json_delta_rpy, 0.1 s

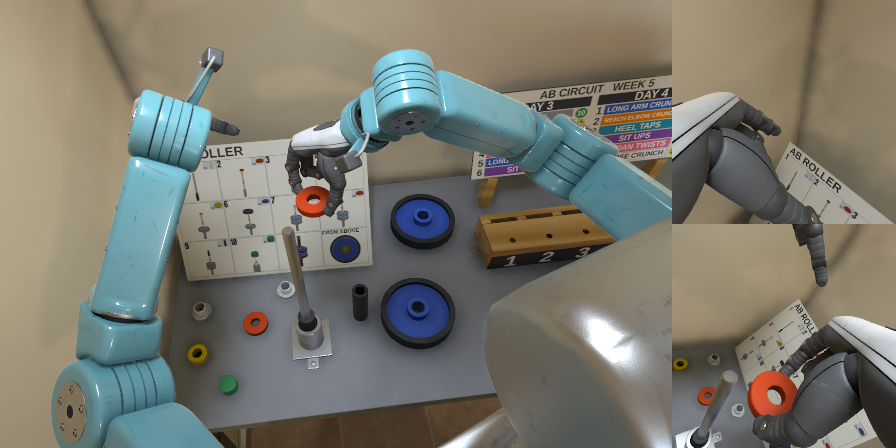R 491 57 1198, -8 21 -97, 94 34 0, 30, tips 14 15 124, 15 75 125, 6 45 62. L 650 164 1265, 48 -52 -71, -74 -68 0, 72, tips 15 12 123, 16 -105 124, 6 -44 74. Base. Camera 71 204 1683, 58 -25 -78, -45 -89 -5

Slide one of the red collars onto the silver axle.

{"right": {"position": {"x": -1.7, "y": 10.3, "z": -1.1}, "grip": 0.15}, "left": {"position": {"x": -0.2, "y": 4.5, "z": -19.6}, "rotation": {"roll": 0.2, "pitch": 0.2, "yaw": -1.7}, "grip": 0.59, "thumb": {"thumb_x": 0.0, "thumb_y": -3.4, "thumb_z": 0.1}, "index": {"index_x": 0.4, "index_y": 3.6, "index_z": 0.2}}}
